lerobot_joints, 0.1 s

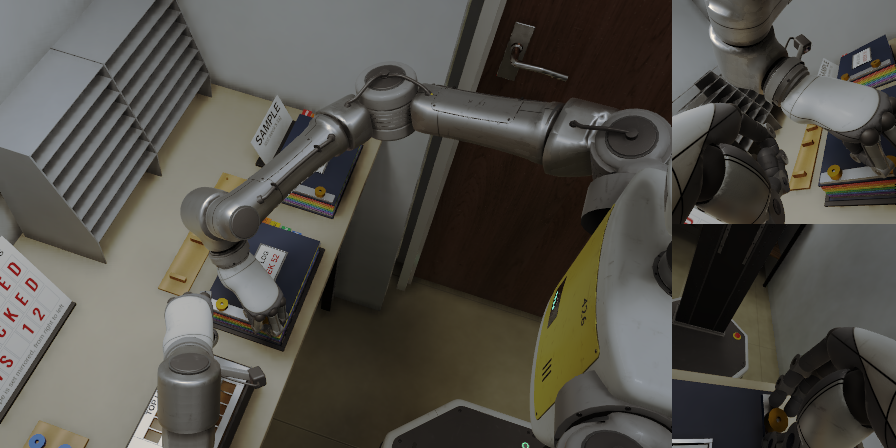R joints 69 29 -70 84 110 -82 -87, 557 -11 67, 1 0 -100, -87 49 -1, 23, tips 15 31 134, 25 70 136, 7 70 136, -11 43 69. L joints 82 62 -110 106 -12 -1 98, 618 90 160, 13 -23 -96, -49 83 -27, 0, tips 25 -69 93, 24 -58 110, 6 -43 69, -11 -41 63. Torso joints 776. Base. Camera 346 483 1128, 12 -56 -82, -95 -31 8
{"right_j1.pos": 68.8, "right_j2.pos": 29.0, "right_j3.pos": -70.4, "right_j4.pos": 84.5, "right_j5.pos": 110.5, "right_j6.pos": -82.4, "right_j7.pos": -87.4, "right_grip.pos": 22, "right_thumb_x.pos": 15.3, "right_thumb_y.pos": 31.0, "right_thumb_z.pos": 134.4, "right_index_x.pos": 25.5, "right_index_y.pos": 69.9, "right_index_z.pos": 135.7, "right_middle_x.pos": 6.6, "right_middle_y.pos": 70.0, "right_middle_z.pos": 135.5, "right_ring_x.pos": -10.7, "right_ring_y.pos": 43.2, "right_ring_z.pos": 68.9, "left_j1.pos": 82.2, "left_j2.pos": 61.8, "left_j3.pos": -109.6, "left_j4.pos": 106.3, "left_j5.pos": -12.0, "left_j6.pos": -0.9, "left_j7.pos": 98.4, "left_grip.pos": 0, "left_thumb_x.pos": 25.3, "left_thumb_y.pos": -68.9, "left_thumb_z.pos": 93.3, "left_index_x.pos": 23.8, "left_index_y.pos": -57.9, "left_index_z.pos": 110.0, "left_middle_x.pos": 5.8, "left_middle_y.pos": -43.3, "left_middle_z.pos": 69.2, "left_ring_x.pos": -10.9, "left_ring_y.pos": -41.1, "left_ring_z.pos": 63.0, "t1.pos": 776.3, "forward.pos": 0.0, "left.pos": 0.0, "turn_left.pos": 0.0}

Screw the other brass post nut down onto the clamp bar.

{"right_j1.pos": 71.5, "right_j2.pos": 22.5, "right_j3.pos": -72.1, "right_j4.pos": 77.4, "right_j5.pos": 109.9, "right_j6.pos": -95.7, "right_j7.pos": -106.5, "right_grip.pos": 22, "right_thumb_x.pos": 15.8, "right_thumb_y.pos": 31.6, "right_thumb_z.pos": 133.6, "right_index_x.pos": 25.4, "right_index_y.pos": 69.8, "right_index_z.pos": 135.7, "right_middle_x.pos": 6.7, "right_middle_y.pos": 69.9, "right_middle_z.pos": 135.5, "right_ring_x.pos": -10.7, "right_ring_y.pos": 43.4, "right_ring_z.pos": 70.4, "left_j1.pos": 82.2, "left_j2.pos": 61.8, "left_j3.pos": -109.5, "left_j4.pos": 106.4, "left_j5.pos": -12.0, "left_j6.pos": -0.9, "left_j7.pos": 98.4, "left_grip.pos": 0, "left_thumb_x.pos": 24.4, "left_thumb_y.pos": -67.4, "left_thumb_z.pos": 100.5, "left_index_x.pos": 23.0, "left_index_y.pos": -50.1, "left_index_z.pos": 75.4, "left_middle_x.pos": 5.9, "left_middle_y.pos": -43.1, "left_middle_z.pos": 69.3, "left_ring_x.pos": -10.9, "left_ring_y.pos": -41.1, "left_ring_z.pos": 63.0, "t1.pos": 776.4, "forward.pos": -0.1, "left.pos": 0.0, "turn_left.pos": 0.0}
